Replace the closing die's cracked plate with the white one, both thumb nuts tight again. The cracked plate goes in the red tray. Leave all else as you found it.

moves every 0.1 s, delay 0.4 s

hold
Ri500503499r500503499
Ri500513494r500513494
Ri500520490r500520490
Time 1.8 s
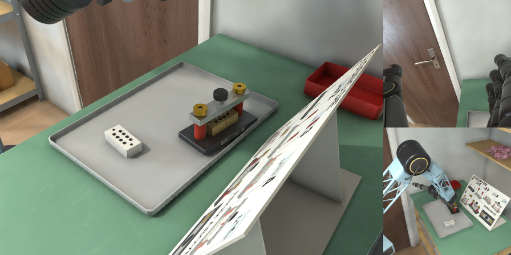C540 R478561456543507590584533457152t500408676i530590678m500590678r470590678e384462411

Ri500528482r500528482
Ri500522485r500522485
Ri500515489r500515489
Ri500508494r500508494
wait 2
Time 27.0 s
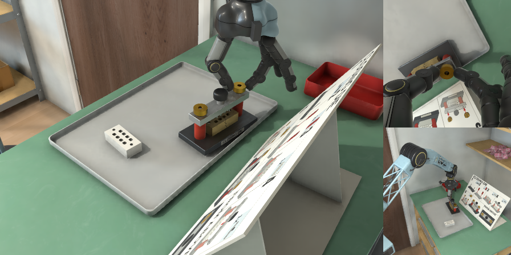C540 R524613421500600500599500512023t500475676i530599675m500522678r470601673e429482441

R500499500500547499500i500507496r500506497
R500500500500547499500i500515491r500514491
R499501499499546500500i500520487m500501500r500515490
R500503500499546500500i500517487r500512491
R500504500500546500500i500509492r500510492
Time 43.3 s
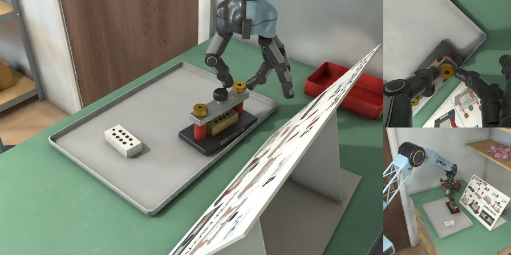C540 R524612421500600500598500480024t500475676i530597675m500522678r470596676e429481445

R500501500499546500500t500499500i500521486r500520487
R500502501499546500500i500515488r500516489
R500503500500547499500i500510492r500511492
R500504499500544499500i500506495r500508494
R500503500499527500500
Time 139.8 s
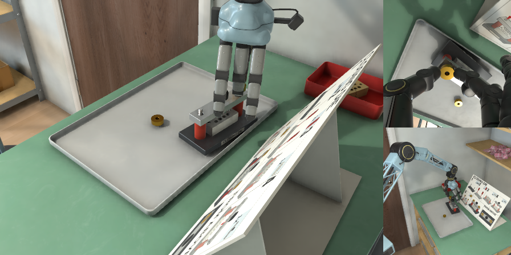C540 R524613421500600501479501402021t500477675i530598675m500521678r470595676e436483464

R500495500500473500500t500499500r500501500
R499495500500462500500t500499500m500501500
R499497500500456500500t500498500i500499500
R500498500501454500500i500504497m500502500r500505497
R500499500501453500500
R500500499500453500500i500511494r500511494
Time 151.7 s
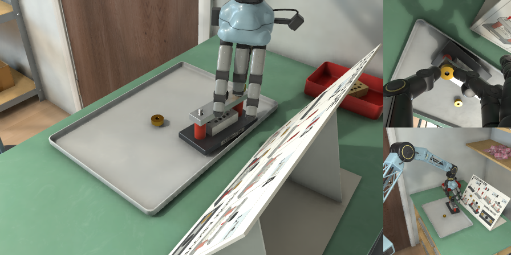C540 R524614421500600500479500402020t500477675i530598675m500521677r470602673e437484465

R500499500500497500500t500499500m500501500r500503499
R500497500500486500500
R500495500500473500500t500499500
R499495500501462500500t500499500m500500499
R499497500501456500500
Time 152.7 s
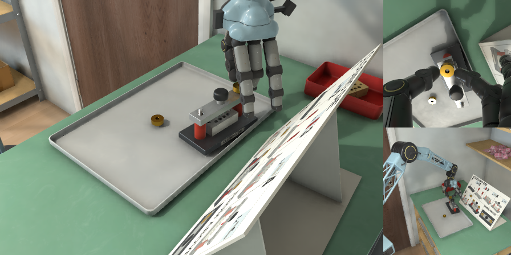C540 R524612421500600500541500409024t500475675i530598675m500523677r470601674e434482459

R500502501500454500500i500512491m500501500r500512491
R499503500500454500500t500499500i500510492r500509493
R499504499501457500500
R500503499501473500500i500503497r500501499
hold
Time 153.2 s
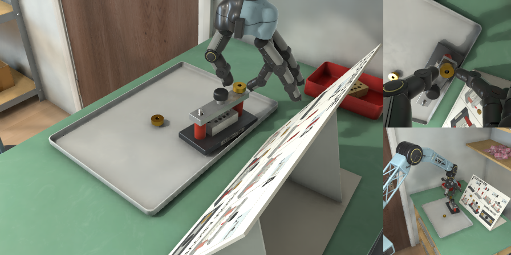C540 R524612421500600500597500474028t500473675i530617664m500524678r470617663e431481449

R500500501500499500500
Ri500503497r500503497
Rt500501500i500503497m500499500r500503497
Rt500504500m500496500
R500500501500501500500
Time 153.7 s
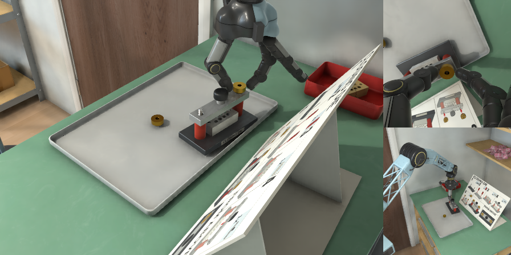C540 R524613421500600501597500524029t500472675i530622660m500525678r470622659e429482441

Rt500504500m500496500
R500500500500503500500t500501500m500497499r500503497
R500500500499514500500t500507498i500501499m500489496r500500499
R500500500499527500500t500512496i500497502m500481493r500496503
R500500500500537500500t500514495i500494505m500479492r500494505
R500500500500544500500t500514495i500493505m500479492r500494505
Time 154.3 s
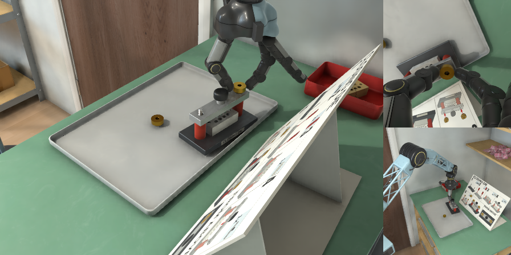C540 R524613421500600500597500524025t500475676i530621661m500523678r470621660e429482442

R499500500500546500500i500495504r500495503
R499500500499547500500i500496503r500496503
R499500500499547500500i500495503m500479492r500497502
R500500500500546500500i500497502r500495503
R500500500500546500500r500497502
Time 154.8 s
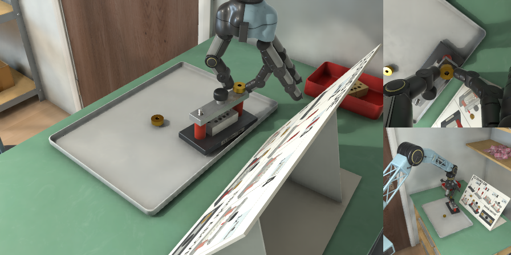C540 R524614421500600500596500471021t500476675i530613667m500521677r470613667e431482448

R499500500499547500500i500497502r500497501
R499500500499547500500i500497502r500497502
R500500500499543500500
R500499500500527500500r500496502
Rr500499501
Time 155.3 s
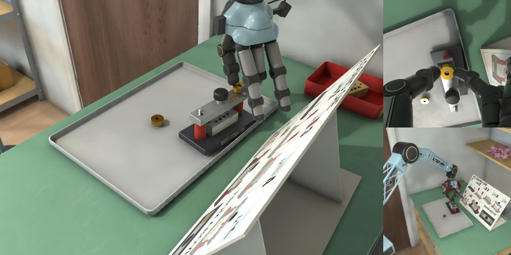C540 R524614421500600501538501407021t500476675i530608670m500521677r470606671e434483458

hold
Ri500501499r500499500
Rt500510496m500484494r500500499
Rt500503499i500501500m500494498r500501499
R500499500500497500500t500499500m500501500r500502499
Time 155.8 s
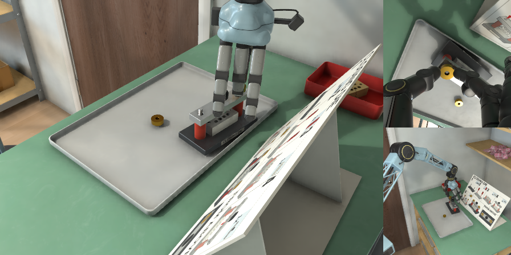C540 R524614421500600501479501402021t500476675i530605672m500521677r470602674e437484465

R500497500500486500500i500499501r500500501
R500495500500473500500t500499500i500499501r500500501
R499495500500462500500t500499500m500501500
R499497500500456500500t500498500
R500499500500454500500i500507495m500502500r500505496
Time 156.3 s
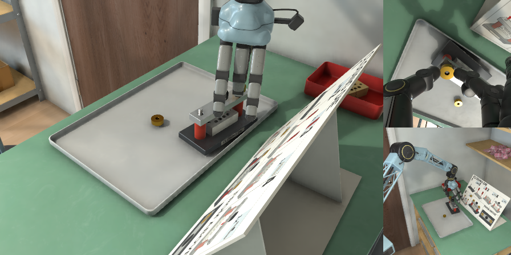C540 R524614421500600500481500402023t500476675i530606671m500522678r470604672e437484465

R500499500501453500500t500498500i500511492m500502500r500514490
R500499500501453501500i500509493r500513491
R500500499501454500500i500515488r500520485
R500502500501454500500
R500503500500453500500i500512490r500511491
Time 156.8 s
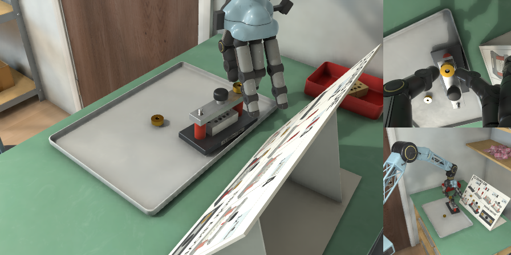C540 R524612421500600500549500413026t500474675i530606672m500524678r470602674e433481458

R500504500500453500500r500505496
R500504500501457500500i500503497r500503497
R499502500501474500500i500503497
R500500500500491500500
R500500501i500503497
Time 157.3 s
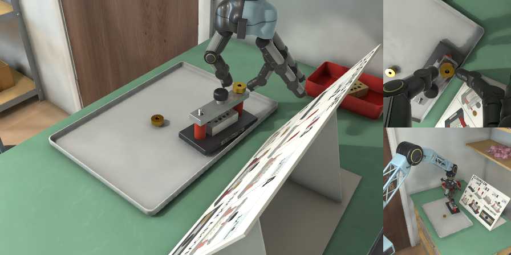C540 R524612421500600500599500483029t500473675i530618662m500525678r470621660e430481447

hold
hold
Ri500506495
Rt500503500i500509492m500497500
Rt500504500i500509492m500496500
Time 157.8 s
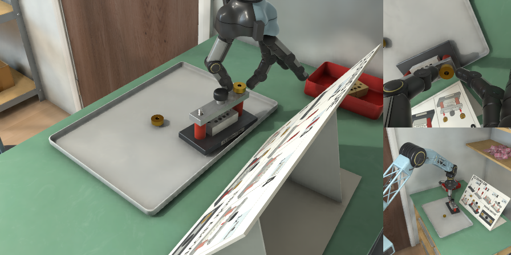C540 R524613422500600500597500525029t500473675i530617664m500525678r470624657e429482442

R500500500500501500500m500496500
Rt500499500m500499500
R500500500500508500500t500504499i500504496m500493498r500498502
R500500500500521500500t500509497i500500499m500485495r500493506
R500500500500533500500t500514495i500496503m500479491
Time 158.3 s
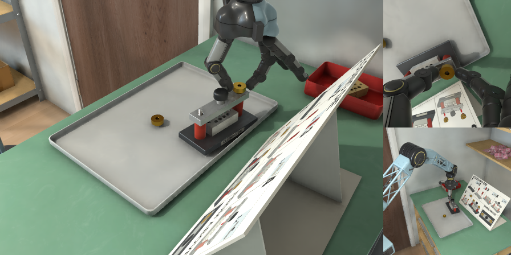C540 R524613421500600500597500524026t500474675i530619662m500523678r470624657e429482442

R499500500500541500500i500494505m500480492r500492506
R499500500499545500500t500514495i500495504m500480492r500492506
R499499500499546500500i500497502r500492506
R500499500500547500500i500497502r500492505
R500500500500547500500m500479492r500492505
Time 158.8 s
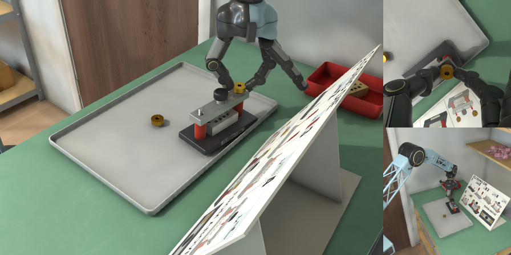C540 R524614421500600500600500495021t500476675i530616665m500520677r470620661e430482445

R499500500499546500500i500497502r500492505
R499499500499546500500r500492505
R499499500499547500500r500492505
R499500500499547500500
R500500500499536500500
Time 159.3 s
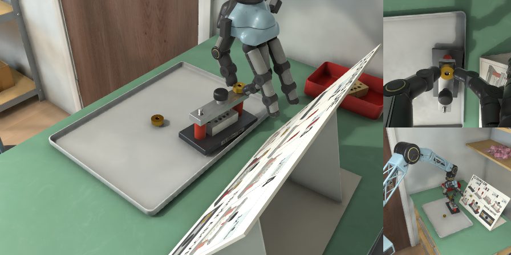C540 R524614421500600501560501420020t500477675i530609669m500521677r470608669e434482455

R500499500500517500500
Rt500512496r500501499
hold
hold
Rt500506498m500489496r500499500
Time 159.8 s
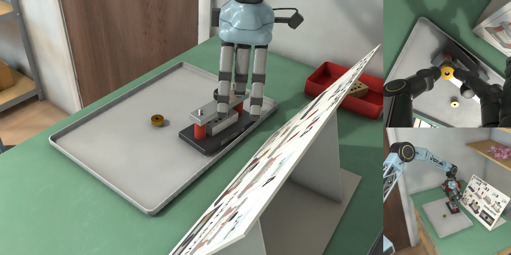C540 R524614421500600500482500402020t500477675i530607671m500521678r470598675e437484465

R499499500500497500500t500501500m500499500r500499501
R499496500500486500500t500499500m500501500
R499494500500473500500
R500495500500462500500t500499499m500500499
R500498500501455500500t500499500
R500499500501453500500m500502500
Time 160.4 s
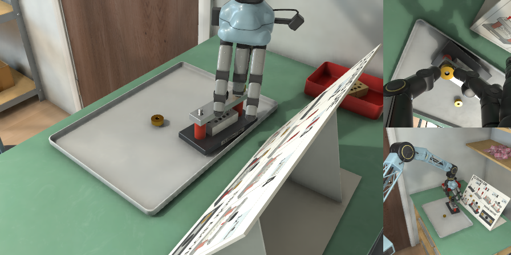C540 R524614421500600500481500402021t500477675i530607671m500521678r470598675e437484465

R500499499500454500500t500499500
R500499500500454500500t500498500i500509494m500502500r500513492
R500501500501453500500i500510493r500519488
R499501499501453501500t500498501i500509493r500519488
R499502500500454501500i500508494r500513491
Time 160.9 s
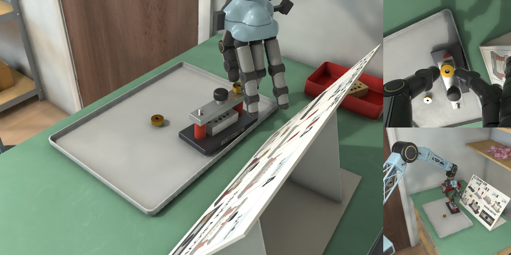C540 R524612421500600500549500413024t500475675i530607671m500523677r470598676e433481457

R500504501501454500500i500508493m500501501r500508493
R500504500501457500500t500499500i500510491
R500502499500473500500r500505495
Ri500505496
R500500501500499500500i500503497
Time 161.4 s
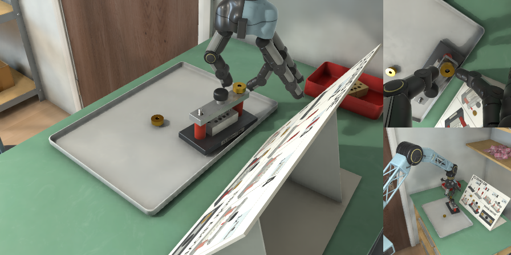C540 R524612421500600500599500483028t500473676i530615665m500525678r470618663e430481447

Ri500505496
hold
R500500500t500501500m500497500
Rt500505500m500494500
R500501499500501500500
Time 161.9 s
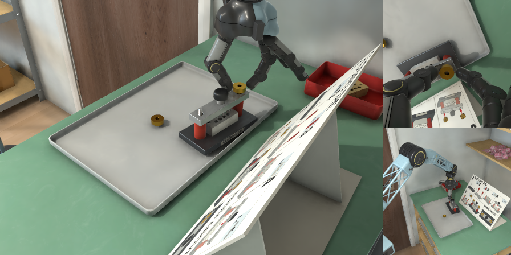C540 R524613422500600500597500525030t500472676i530622660m500526678r470624657e429482442

Rt500505500m500494499
R500500500500503500500t500502499i500499500m500494498
R499501500500514500500t500507497i500496504m500486495r500496503
R499501500500527500500t500512495i500493506m500479491r500494505
R500501500500538500500t500513495i500492506m500477490r500492506
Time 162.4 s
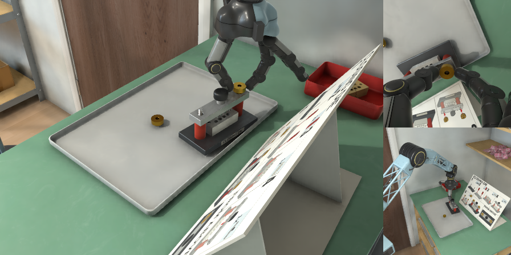C540 R524613421500600500597500524024t500475676i530625657m500523679r470624657e429482442

R500500500500544500500t500513496i500492506m500477491r500492506
R499500500499546500500i500492506r500492506
R499500500499547500500i500492505r500492505
R500500500499547500500i500492505r500492505
R500500500500547500500i500492505r500492505
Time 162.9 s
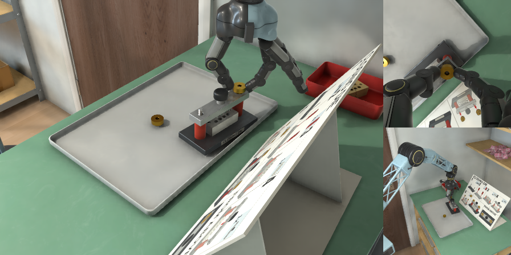C540 R524614421500600500599500487021t500476675i530619662m500521678r470619661e431482446

R500500500499546500500i500492505r500494504
R500500500499546500500t500513495i500492505r500494504
R500500500499547500500i500492504r500494504
R500500500499544500500r500493504
R500500500499527500500i500496502r500493504
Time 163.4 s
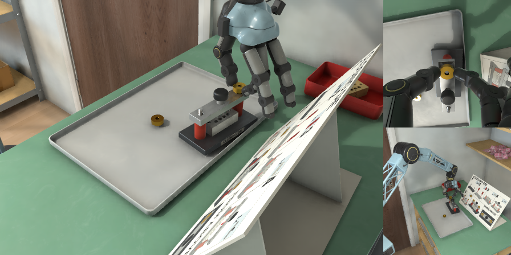C540 R524614421500600501553501415021t500476675i530607670m500521678r470607669e434482456

Ri500497501r500494503
hold
hold
Rt500506498m500488496r500500499
R500499500500497500500t500499500i500502500m500499500r500501499
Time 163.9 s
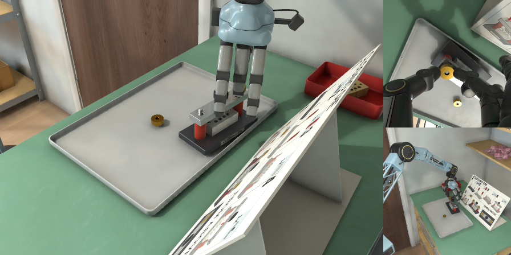C540 R524614421499600500479500402021t500477675i530597675m500521678r470598675e437484465

R500497500500485500500m500501500
R500495500500472500500i500501500
R499495500501462500500t500499500m500500499r500501500
R499497500501456500500m500501500
R500499499501454500500t500498500m500502500
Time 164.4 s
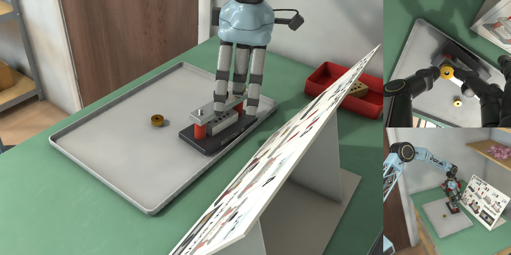C540 R524614421499600500483500401023t500475675i530596676m500522678r470595676e437484465

R500499500501454500500t500499500
R500499500501453500500i500504498m500502500r500503499
R500500500500453500500t500499500i500515491m500502500r500514492
R500501500500454500500i500517490r500517490
R500503500501454500500i500516490r500516490
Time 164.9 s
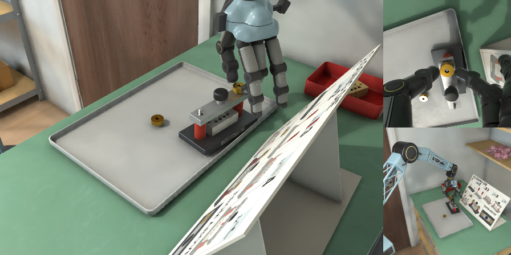C540 R524612421500600500556500417026t500474675i530596676m500523678r470596675e434482457

R500504499501453500500i500515489r500514490
R500504499501457500500t500499501i500512491r500512491
R500502501500473500500r500509493
Rt500499500i500504496
Rr500502498
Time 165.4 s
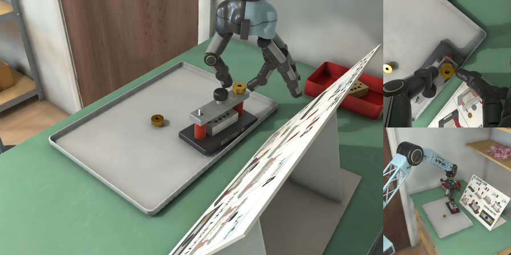C540 R524613421500600500600500492029t500473675i530614666m500525678r470614666e431481447

Ri500501499
Rt500502500m500498500
Rt500504500m500495500
Rm500495500
R499500500500501500500t500505500m500495500
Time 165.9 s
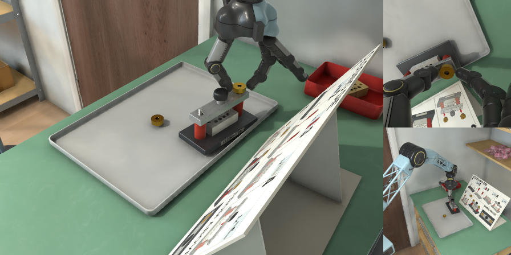C540 R524613421500600500597500525030t500472676i530620661m500525678r470624657e429482442

R499500500500504500500t500502499m500496498
R500501500500514500500t500507497i500499501m500487495r500495505
R500501500500527500500t500512495i500495504m500479491r500493506
R500501500500538500500t500513495i500491507m500478491r500493506
R499500500500544500500i500491507r500490508
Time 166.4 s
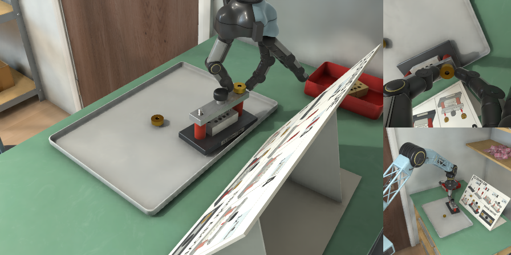C540 R524613421500600500597500523024t500475676i530623659m500523679r470625657e429482442

R499500500500546500500i500492506m500479492r500493505
R499500500499546500500i500492505r500495503
R500500500499547500500i500492505r500497502
R500500500499547500500i500492505
R499499500500546500500i500492505
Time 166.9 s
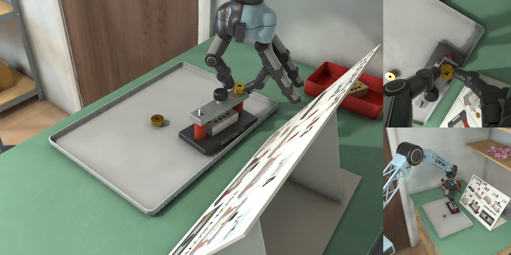C540 R524614421500600501592500462020t500477675i530614666m500521677r470613667e431482448

R499500500500546500500
R500500500499547500500
R500499500499544500500
R500499500499527500500
hold
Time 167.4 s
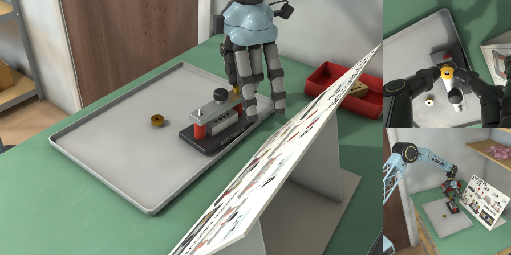C540 R524614421500600501529501404020t500477675i530603673m500520677r470605672e435483459

hold
hold
Rt500506498m500489496r500501499
R499499500500497500500t500499500m500499500r500501500
R499496500500486500500m500501500
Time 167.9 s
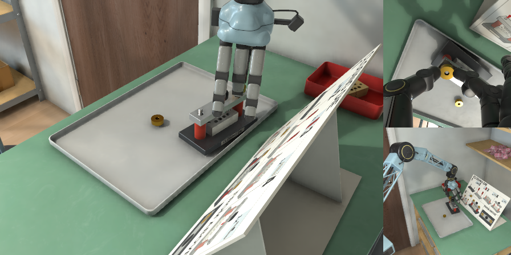C540 R524614421500600500478500402020t500477675i530600675m500520677r470605672e437484466

R500494500500472500500r500502499
R500495500501462500500t500499500m500500499
R500498500501456500500i500502499m500501500
R500499499500453500500r500501500
R500499500500453500500t500499500i500510494m500502500r500507495
R500499501501454500500t500498500i500513492m500502500r500509494
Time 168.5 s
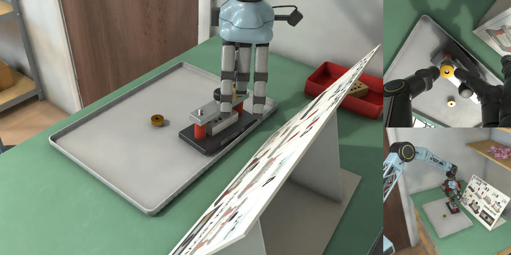C540 R524613421500600500500500400024t500475675i530600675m500522678r470605672e436483464

R500501500501454500500i500513491m500502500r500514489
R499501499501453500500t500498501i500510492
R499502500500453501500i500506495r500510491
R500504500500454500500i500507494r500506494
R500505500501457500500r500504496
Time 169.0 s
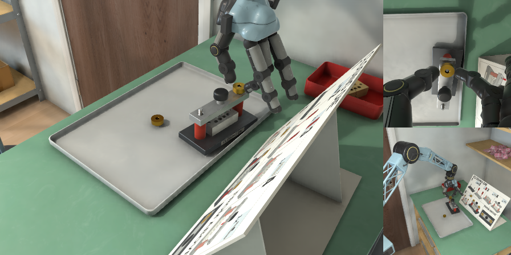C540 R524612421500600500576500435026t500474675i530608670m500524678r470609669e432481454

R500503499501473500500
R500500500500491500500i500505496
hold
Rr500501500
Rt500502500i500509492m500499500
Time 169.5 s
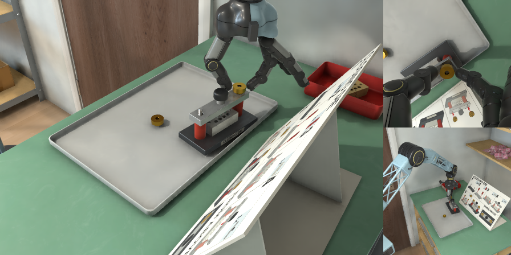C540 R524613421500600500599500516029t500472676i530615666m500525678r470623658e430482443

Rt500505500m500496500
R500500500500501500500t500505500
Rt500505500m500496500
R500500500500503500500t500502499i500504496m500497499
R500500500500514500500t500507497i500501499m500489496r500497502
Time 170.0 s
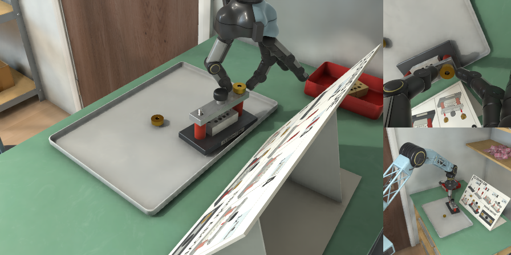C540 R524614421500600500597500524029t500472676i530617663m500525678r470626656e429482442

R500501500500527500500t500513495i500497502m500481493r500493506
R500501500500538500500t500514495i500494505m500479492r500492507
R500500500500545500500t500514495i500493505m500479492r500492506
R500500500499547500500i500495503r500492506
R500500500499546500500i500496503r500492506
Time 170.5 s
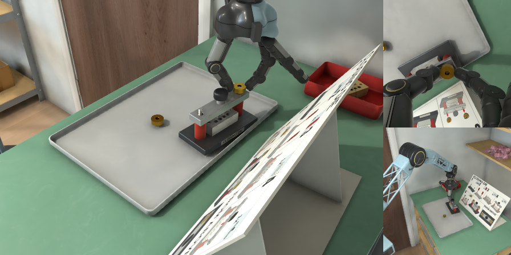C540 R524614421500600500599500515023t500476676i530620661m500522678r470624658e430482443

R499500500499546500500i500493504r500492505
R499500500500547500500i500493505r500492505
R500500500500547500500i500496502r500495503
R500500500499546500500i500497502r500494503
R500500500499546500500i500502499r500494503
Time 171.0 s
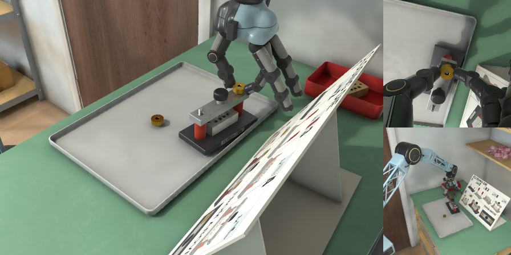C540 R524614421500600500579500439021t500477675i530610668m500521677r470613667e433482453

R499499500499544500500
R500499500499527500500r500495502
R500500500500509500500r500495502
R499499500500501500500
hold
